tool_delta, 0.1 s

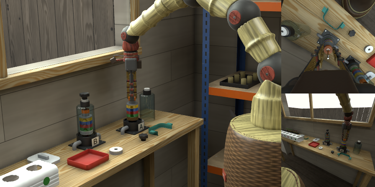R -52 530 2013, 0 100 0, 2 0 -100, 32. Base. Camera 695, -1 25 97, 100 2 0

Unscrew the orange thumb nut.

R500499499501500436488 B500500500
